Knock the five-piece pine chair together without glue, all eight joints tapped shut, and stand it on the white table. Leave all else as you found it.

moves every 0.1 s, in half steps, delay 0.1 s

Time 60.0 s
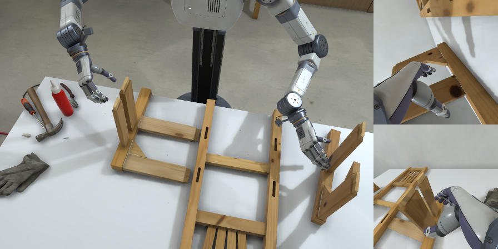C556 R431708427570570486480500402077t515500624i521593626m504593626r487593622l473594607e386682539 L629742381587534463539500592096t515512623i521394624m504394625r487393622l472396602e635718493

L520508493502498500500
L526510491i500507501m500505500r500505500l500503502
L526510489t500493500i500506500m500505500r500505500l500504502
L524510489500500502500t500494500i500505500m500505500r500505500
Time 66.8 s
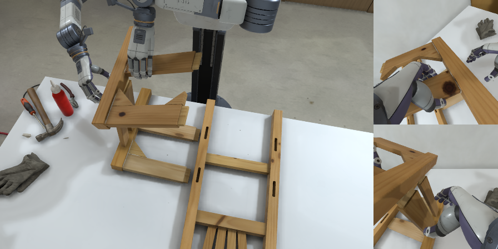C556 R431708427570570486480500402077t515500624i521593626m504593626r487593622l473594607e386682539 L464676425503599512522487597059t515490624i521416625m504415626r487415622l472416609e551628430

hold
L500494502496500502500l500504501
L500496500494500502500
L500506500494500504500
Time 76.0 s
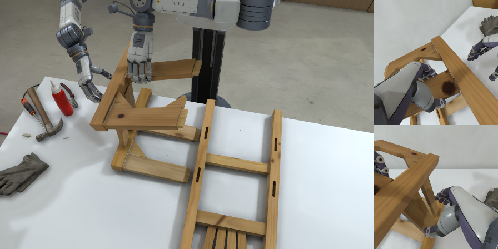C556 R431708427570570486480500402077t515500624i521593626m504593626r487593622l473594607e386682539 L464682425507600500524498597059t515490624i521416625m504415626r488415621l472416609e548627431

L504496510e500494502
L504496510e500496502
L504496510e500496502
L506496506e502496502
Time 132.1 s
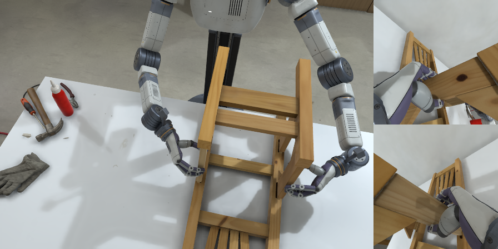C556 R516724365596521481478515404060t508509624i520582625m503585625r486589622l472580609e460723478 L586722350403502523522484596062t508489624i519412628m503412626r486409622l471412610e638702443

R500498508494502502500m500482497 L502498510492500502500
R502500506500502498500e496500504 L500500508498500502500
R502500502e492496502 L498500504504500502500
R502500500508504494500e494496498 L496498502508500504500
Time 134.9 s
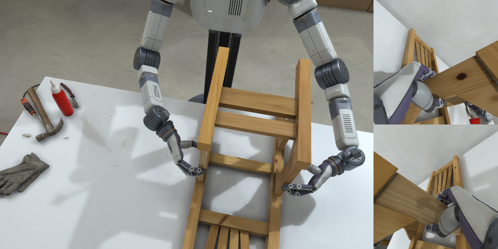C556 R516728366596520481477519404060t511509624i520583625m503586626r486589621l472580609e460724480 L586726352403500523523481596063t512489624i519410628m503412626r486409622l471412610e637706445

R500496504506502498500 L500496504506498500500
L502496504i499514500l501500500
R500496506504502498500
L502496504506500500500
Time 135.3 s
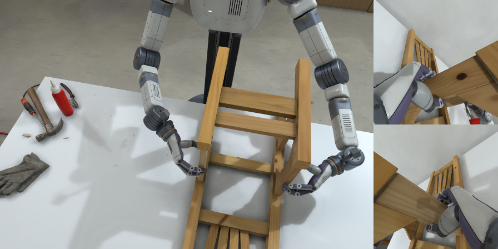C556 R516728367596519481477518404060t511509624i520583625m503586626r486589621l472580609e460724481 L586726353403500523523482596063t512489624i519410628m502412626r486409622l471412609e637706445

hold
hold
hold
R498498502 L500494504506498498500
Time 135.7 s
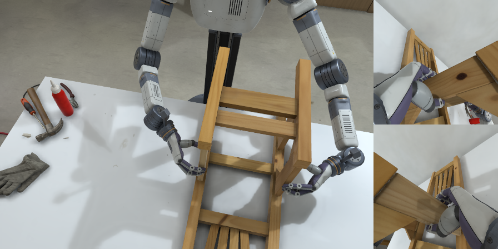C556 R517728367596519481477517404060t511509624i520583625m503586626r486589621l472580609e460724481 L586727353403500523523483596063t512489624i519410628m502412626r486409622l471412609e636706445

R498500502
R500502502 L500498504
R500504502 L502502502
R498508502 L500506502
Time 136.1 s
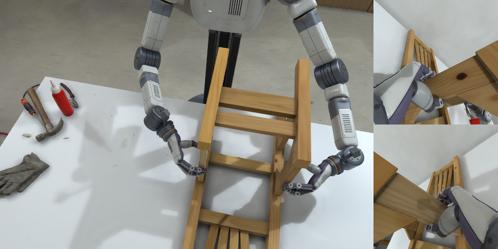C556 R517729367596519481478517404060t511509624i520583625m503586626r486589621l472580609e460724481 L586727353403500523523483596063t512489624i519410628m502412626r486409622l471412609e637706446

R498510502 L500508502
R498514504r500490500 L500512502
R500518504 L500516504
R500522504 L500518504
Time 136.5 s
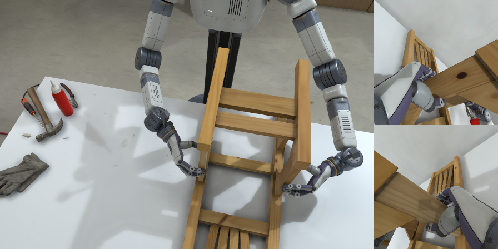C556 R516729367596518481478516404060t514509624i520583625m503586626r486589621l472580609e461725481 L586728353403499523523484596063t514488624i519410628m502412626r486409622l471412609e635707445

R500524504 L500520504
L500520504
hold
hold
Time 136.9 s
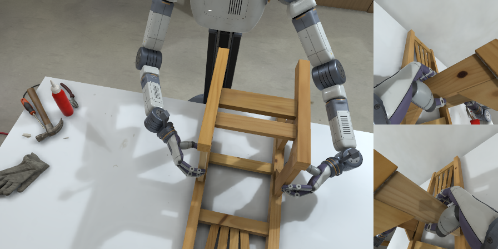C556 R516730367596518480478515404060t516509624i521583625m504586626r486589621l472580609e462725481 L586729353403499522522485596063t516488624i520409628m502411626r486409622l472412609e634707444

hold
R500516502506500500500t509530495i498485499m499490499r500495500 L500514502506500498500t509471495i499507501m499511499r500504500
R502510502504500500500t499500500i500499500m500499500r500499500 L500508502504500498500t499500500i500499500m500501500r500500501
R502504502504500500500t500498500i500502500m500502500r500503500l500502500 L500504500506500500500t500502500i500498500m500498500r500498500l500499500
R502498500t500496500i500504500m500504500r500505500l500504500 L500500500504500500500t500504500m500496500r500496500l501499500
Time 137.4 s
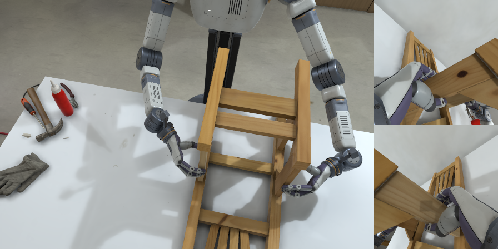C556 R516730367597518481478513403063t515507624i521584626m503587626r487589621l472580609e462725481 L586729353403499522522487597065t516490624i520409628m502410626r486408622l472412609e634707444

R502498500504502500500t501489499i500511500m500511500r500511500l500510499 L500498500t500512499i500495499m500490500r500489499l501494498
R496498500t500484499i500516500m500516500r501515500l499515497 L504498498t500519498i500490498m501490499r501491500l501491497
R474498505t500489499i500509499m500510499r501508500l500513496 L526500493t499514499i501489497m501496499r501497500l499489495
R446488512t499498500i500501499m500500499r501500500l500507498 L548496490t499504500i501491497m501501499r501504500l499495498
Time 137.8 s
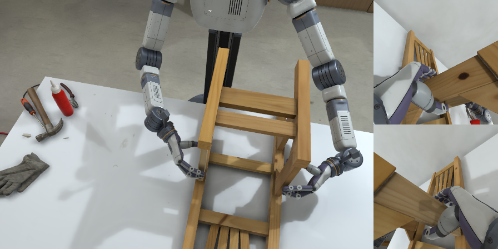C556 R516729367596518480478515404090t516494624i521599626m503600626r487602622l472594608e461725481 L587728353403499522522485596088t516505623i520403627m503401626r486398622l473405607e634707445

R431464521498498500500t500504501r500493500 L558466498498500500500t499496501i501493498m501503500l499499499
R431436527496498502500t500504501i500499500r500495500 L554432512496498500500t500495501e561482528
R445412532494498504500 L545410524494496498500i500498499e582482549
R463398535492498504500t500502500 L537402533492496498500i500504500e582478553
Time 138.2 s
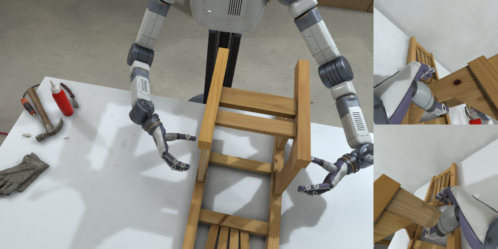C556 R502720372596519480478513403086t515496624i521596625m503597625r487597622l472597606e453724485 L598719353402500521521487597089t515504624i521396625m504404625r487403622l472403606e639703445

R481392533492498504500 L527398535492498500500t500499500i500507500
R491392530492498504500 L519400535492498500500i500505500
R501392530494496502500e462470493 L513398534492498500500e548480542
R511392530494496502500 L509396538492498500500e543478538
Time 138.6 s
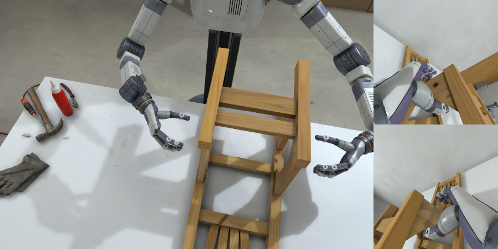C556 R498698378596520480479507403085t515497624i521596625m503597625r487597622l472597606e443719487 L604698360402502519519493598085t515503624i521403625m504404625r487403622l472403605e655698456

R523394529492496502500 L498398542494500500500e541470536
R533394527492496500500 L488400544494502500500e539460527
R545402526494496498500 L476408543494504500500
R555408522496494496500 L462412543496506500500
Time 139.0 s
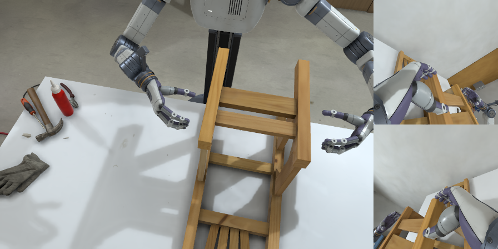C556 R504675385596520482481502402085t515497624i521596625m503597625r487597622l472597606e438713483 L602677369402504519519497598084t515503624i521403625m504404625r487403622l472403605e664691463

R569416519496494492500 L446416542498508500500
R580426515498494490500 L436426540500508500500
R590438513498494488500 L427436535500510502500
R596446510498494488500 L419444533500512502500e493484476
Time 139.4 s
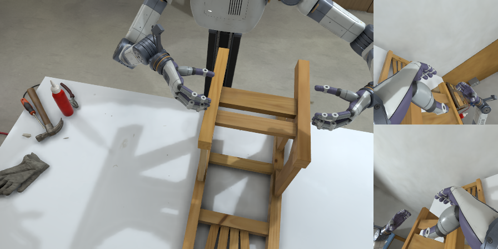C556 R519658389598514486485501401085t515497624i521596625m503597625r487597622l472597606e443709474 L591660378403504525525498597084t515503624i521403625m504404625r487403622l472403605e668685465

R596460506500494488500 L417454527502510502500
R588472503500496488500e551494466 L423464521502508502500
R570492503500496490500e525494481 L439482516502506502500
R548506500500496492500e514498493 L458496510500506500500
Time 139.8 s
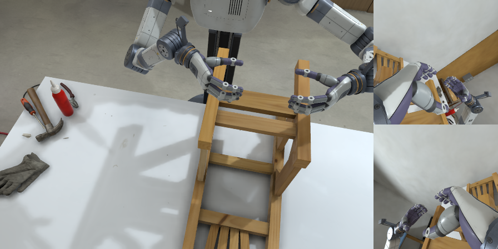C556 R539650390599506489489502401085t515497624i521596625m503597625r487597622l472597606e455708465 L574651384405503532532498595084t515503624i521403625m504404625r487403622l472403605e665682459

R522508499 L478502503
R508504500 L492502500
L500502500
hold
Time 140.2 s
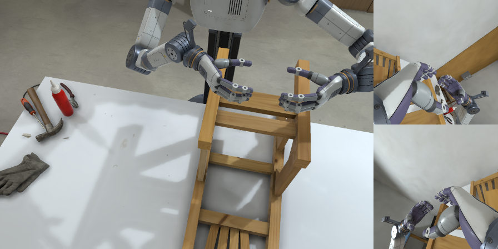C556 R543651390600503491491502400085t515497624i521596625m503597625r487597622l472597606e457707464 L570651385406503534534498594084t515503624i521403625m504404625r487403622l472403605e663683456

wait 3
R500500498
hold
R500500498
hold
hold
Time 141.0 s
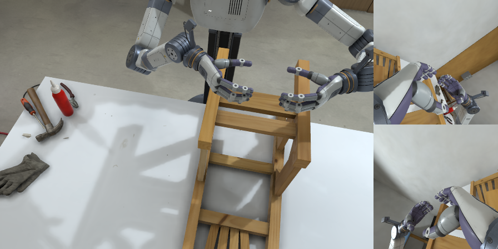C556 R543651390600503491491502400085t515497624i521596625m503597625r487597622l472597606e457707464 L570651385406503533533498594084t515503624i521403625m504404625r487403622l472403605e663683457

hold
Rt504503501i500503499
Rt532522500i501511497m500508500r500503500
Rt555550487i503531486m501526497r499515497l498506497
Rt552573468i505540476m501543488r497534487l494513493
Rt518582454i504530480m501544479r496539480l491518487
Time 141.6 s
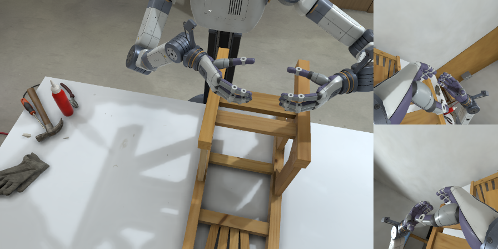C556 R543651390600503491491502400073t559527621i523617618m504614624r487606620l471600605e457707463 L570651385406503533533498594084t515503624i521403625m504404625r487403622l472403605e663683457

Rt487564460m500530481r497526485l491517486
Rt480534479i501508492r498512491l494514486
Rt487510495i500498501m500502497r499503497
Rt498495507i498458519m500475517r500491506l499500500
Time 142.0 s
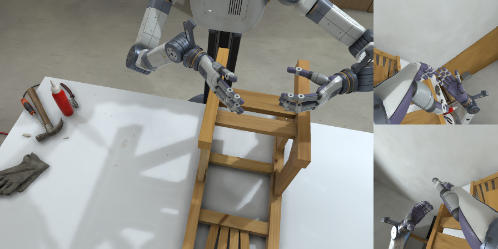C556 R543651390600503491491502400031t560601576i526641599m504653604r483640603l461620589e457707463 L570651385406503533533498594084t515503624i521403625m504404625r487403622l472403605e663683457

Rt498483516i495412504m500419517r503446518l502478513
Rt489473522i495409463m501394478r506404492l511435510
Rt476471519i497444445m501418443r506411453l516420477
Rt479482510r504450443l512442453
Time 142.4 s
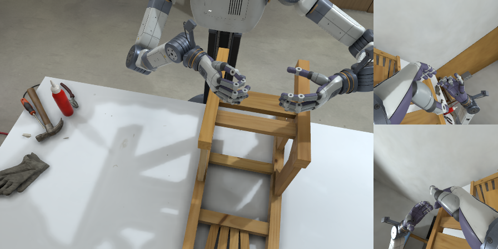C556 R543651390600503491491502400000t552582595i521545590m505554608r488563612l469576604e457707463 L570651385406503533533498594084t515503624i521403625m504404625r487403622l472403605e663683457

Rt488489504l508479457
Rt496495501i500501497m500501493r501500490
Rm500500497r500501494l501501494
Rt499498501r500502496 Lt505497501i500497499m500499500l500499500
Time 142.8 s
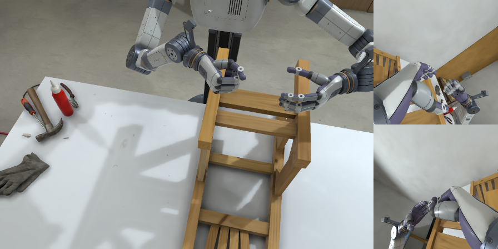C556 R543651390600503491491502400000t535567601i521542564m505540565r490536563l478537556e457707463 L570651385406503533533498594084t515503624i521403625m504404625r487403622l472403605e663683457

Rt499499500r500501496 Lt533478500i501489497m500491500r500497499
Lt555450487i503470487m500474497r499485497l497495498
Lt552426468i505462478m500460490r498472491l494488492
Lt517418454i504470480m500455478r496464484l491481486
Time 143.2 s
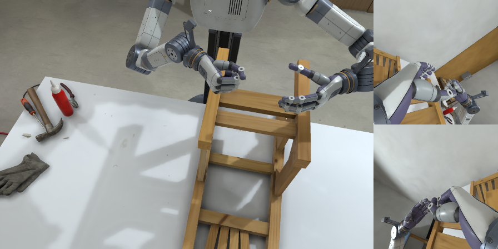C556 R543651390600503491491502400000t535565602i521542564m505540564r490537559l478537554e457707463 L570651385406503533533498594073t559473621i523383618m504386625r487394620l471399604e663683457

Lt491439461i502484487r497473484l491482485
Lt479466479i501492492r498485489
Lt488490496i500503502m501497497l497496496
Lt496503506i498544519m500525517r500508506l499501500
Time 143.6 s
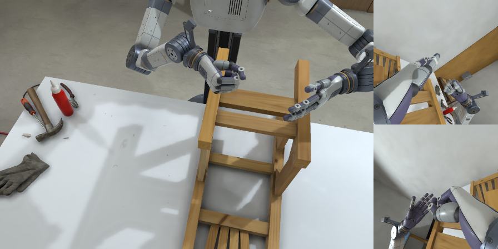C556 R543651390600503491491502400000t535565602i521542564m505540564r490537558l478537554e457707463 L570651385406503533533498594031t562400576i526359600m504349604r483362603l461380589e663683457

Lt496516516i495587503m501581517r503554518l503524514
Lt487526521i495589462m501607479r506595492l511566509
Lt475529518i497554445m501581442r506588452l517579476
Lt479521511r504549443l512556455
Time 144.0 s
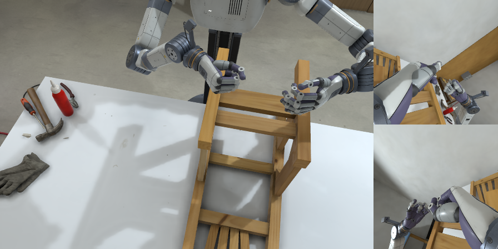C556 R543651390600503491491502400000t535565602i521542564m505540564r490537558l478537554e457707463 L570651385406503533533498594000t552418595i521455589m505446608r487437613l468425604e663683457

Lt488511504l508519457
Lm500499493l503501483
Lt499502501i500500499r500499494l501500495
R500498500 L500498498t499502500m500500499l501500497
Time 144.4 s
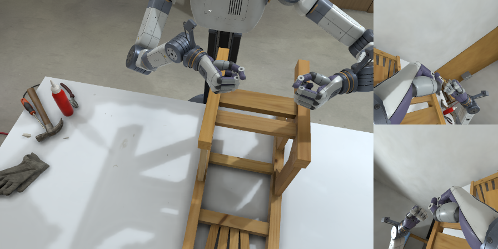C556 R543651390600503491491502400000t535565602i521542564m505540564r490537558l478537554e457707463 L570651385406503533533498594000t535433602i520458564m505460565r490464563l478463557e663683457

R498492500498502500500 L502492498500498502500r500498496
R498542498 L502542498r500499498e505512514
R498638498 L500638498e501550534
R500712498 L500710498e484590543
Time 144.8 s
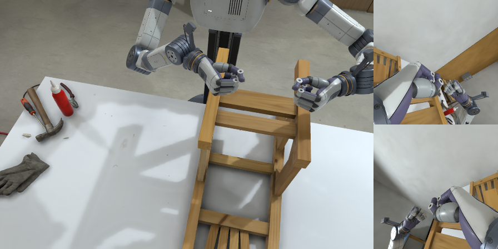C556 R543657390599503490490501401000t535565602i521542564m505540564r490537558l478537554e457709465 L570657384406502533533498595000t535435602i520458564m505460564r490462559l478463554e664684458

R500610500 L500610500
R500424498 L498426500e505470482
R501332482 L501332486e492464456
R502354488 L504356488e483480461
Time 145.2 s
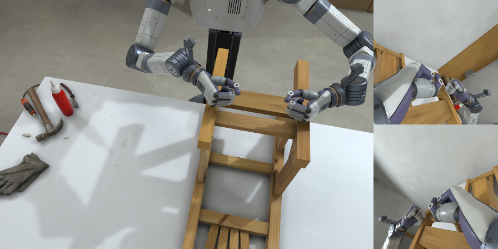C556 R542663390599505490490500400000t534565602i521542564m505540564r490537558l478537554e455715472 L570663385406505533533499594000t534435602i520458564m505460564r490462558l478463554e663690460

R502466506 L502464504
R498594512 L500592510
R498690504 L498688502
R500676494e483566581 L498674494
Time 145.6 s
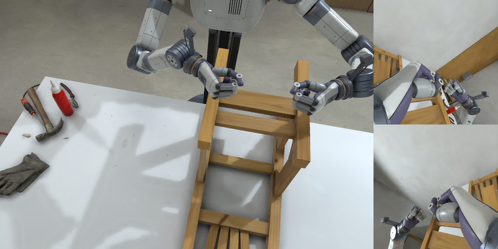C556 R542664391599504490490501401000t534565602i521542564m505540564r490537558l478537554e457712467 L570664385406503533533498594000t534435602i520458564m505460564r490462558l478463554e660692458

R500490492e496492494 L500490494e504490496
R500354488e513434422 L500354494e502446452
R501332486 L505334486e488464450
R502424500 L502424498e487492476
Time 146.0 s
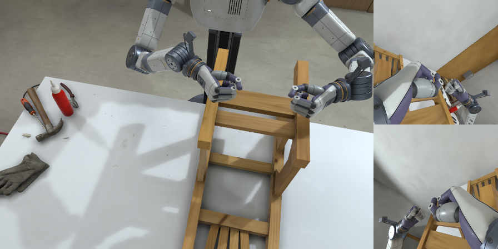C556 R542655389599504490490501400000t534565602i521542564m505540564r490537558l478537554e456712468 L570656384406504533533499594000t534435602i520458564m505460564r490462558l478463554e659694458

R500562508 L498560508
R498668506 L498668506
R500698498 L500696498
R500530494 L500530494
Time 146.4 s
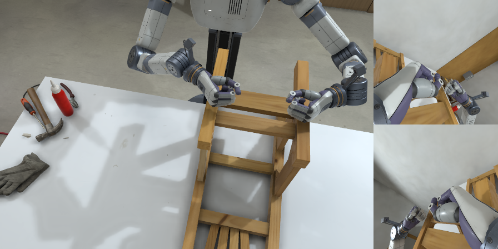C556 R542673390599503490490501401000t534565602i521542564m505540564r490537558l478537554e456716472 L570673385405502533533499595000t534435602i520458564m505460564r490462558l478463554e656701460

R500502492506500500500 L500506494500500502500
hold
hold
Ll500499500
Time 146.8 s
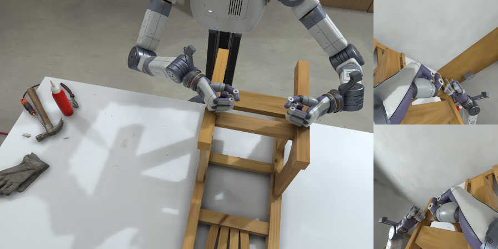C556 R542673389599505490490500401000t534565602i521542564m505540564r490537558l478537554e456718474 L570673384405503532532499595000t534435602i520458564m505460564r490462558l478463554e655704462

hold
hold
L500504494
Ll500500501
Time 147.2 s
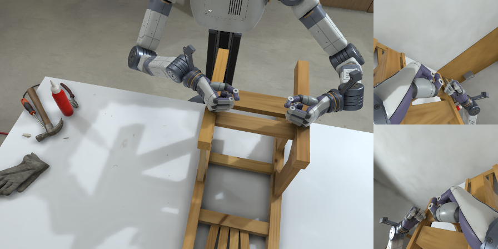C556 R542673390599504490490500401000t534565602i521542564m505540564r490537558l478537554e456718475 L570673385405503532532499595000t534435602i520458564m505460564r490462558l478462554e655704462

R502488496 L500488496
R502412492504500494500 L500414498504502502500
R502340490506500494500e515428420 L502344502504502502500
R500368498 L502372506
R500464502500500498500 L500464506502500500500e510476492
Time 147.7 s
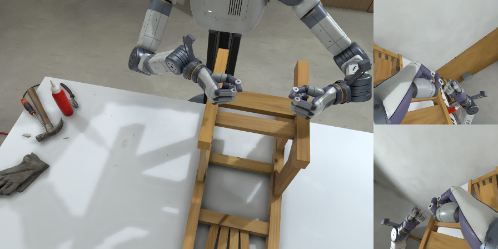C556 R543657388599502490490503401000t534565602i521542564m505540564r490537558l478537554e458711466 L571657384406502533533498594000t534435602i520458564m505460564r490462558l478462555e657697457

R500598500 L498598502e503536532
R500700496 L500700496e486586562
R500670498 L500670496e480576551
R500468500500500500500 L500466500
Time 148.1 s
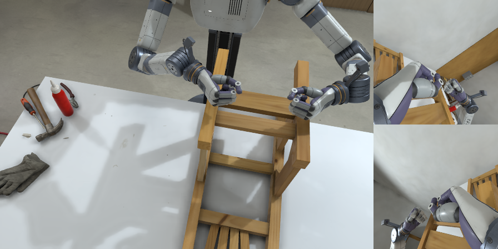C556 R543670388599501490490503401000t534565602i521542564m505540564r490537558l478537554e457717473 L571671385406502533533497594000t534435602i520458564m505460564r490462558l478462555e657701461

R500512496500500498500 L500496494508500502500l500501499
L504514490504498510500
R502502498
R500500500 L500500500
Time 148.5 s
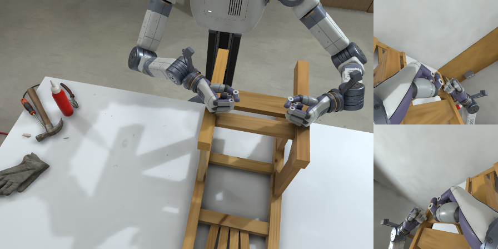C556 R542673388599502490490501401000t534565602i521542564m505540564r490537558l478537554e457718474 L571673384406503533533498594000t534435602i520458564m505460564r490462558l478463554e656703462

hold
hold
hold
hold
